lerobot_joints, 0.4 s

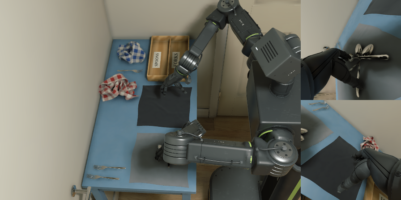R joints 101 75 -122 131 -126 56 -110, 416 -258 882, -18 9 -98, 98 0 -18, 81, tips 13 -10 103, 18 89 104, 3 90 105, -11 90 102, -23 85 87. L joints 95 0 -136 111 45 -80 124, 430 28 795, 6 28 -96, -100 1 -6, 77, tips 13 4 105, 18 -84 105, 4 -86 105, -11 -83 102, -24 -83 88. Torso joints 702. Base. Camera 350 739 2154, 11 -60 -79, -99 -8 -8
{"right_j1.pos": 101.2, "right_j2.pos": 74.9, "right_j3.pos": -121.9, "right_j4.pos": 130.8, "right_j5.pos": -126.5, "right_j6.pos": 55.8, "right_j7.pos": -109.8, "right_grip.pos": 100, "right_thumb_x.pos": 12.9, "right_thumb_y.pos": -10.4, "right_thumb_z.pos": 103.3, "right_index_x.pos": 17.8, "right_index_y.pos": 89.0, "right_index_z.pos": 104.3, "right_middle_x.pos": 3.4, "right_middle_y.pos": 89.5, "right_middle_z.pos": 105.1, "right_ring_x.pos": -11.0, "right_ring_y.pos": 89.5, "right_ring_z.pos": 101.8, "right_little_x.pos": -23.0, "right_little_y.pos": 84.9, "right_little_z.pos": 87.4, "left_j1.pos": 95.5, "left_j2.pos": 0.3, "left_j3.pos": -135.7, "left_j4.pos": 111.0, "left_j5.pos": 45.4, "left_j6.pos": -79.6, "left_j7.pos": 123.7, "left_grip.pos": 95, "left_thumb_x.pos": 12.6, "left_thumb_y.pos": 4.1, "left_thumb_z.pos": 104.9, "left_index_x.pos": 17.7, "left_index_y.pos": -84.2, "left_index_z.pos": 105.3, "left_middle_x.pos": 3.6, "left_middle_y.pos": -86.2, "left_middle_z.pos": 105.3, "left_ring_x.pos": -10.5, "left_ring_y.pos": -82.6, "left_ring_z.pos": 102.2, "left_little_x.pos": -23.5, "left_little_y.pos": -82.9, "left_little_z.pos": 88.2, "t1.pos": 702.2, "forward.pos": 0.0, "left.pos": 0.0, "turn_left.pos": 0.0}

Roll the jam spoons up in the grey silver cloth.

{"right_j1.pos": 101.2, "right_j2.pos": 74.8, "right_j3.pos": -121.9, "right_j4.pos": 130.7, "right_j5.pos": -126.4, "right_j6.pos": 55.8, "right_j7.pos": -109.8, "right_grip.pos": 100, "right_thumb_x.pos": 13.0, "right_thumb_y.pos": -10.5, "right_thumb_z.pos": 103.3, "right_index_x.pos": 17.7, "right_index_y.pos": 89.3, "right_index_z.pos": 104.0, "right_middle_x.pos": 3.3, "right_middle_y.pos": 89.2, "right_middle_z.pos": 104.9, "right_ring_x.pos": -10.9, "right_ring_y.pos": 89.7, "right_ring_z.pos": 101.8, "right_little_x.pos": -23.4, "right_little_y.pos": 87.0, "right_little_z.pos": 85.9, "left_j1.pos": 95.6, "left_j2.pos": 1.1, "left_j3.pos": -135.8, "left_j4.pos": 110.4, "left_j5.pos": 44.9, "left_j6.pos": -78.5, "left_j7.pos": 123.1, "left_grip.pos": 72, "left_thumb_x.pos": 12.4, "left_thumb_y.pos": -9.2, "left_thumb_z.pos": 106.3, "left_index_x.pos": 17.5, "left_index_y.pos": -75.1, "left_index_z.pos": 105.7, "left_middle_x.pos": 3.6, "left_middle_y.pos": -80.6, "left_middle_z.pos": 105.3, "left_ring_x.pos": -10.5, "left_ring_y.pos": -77.6, "left_ring_z.pos": 102.2, "left_little_x.pos": -23.5, "left_little_y.pos": -78.7, "left_little_z.pos": 89.9, "t1.pos": 702.1, "forward.pos": -0.1, "left.pos": -0.1, "turn_left.pos": 0.0}
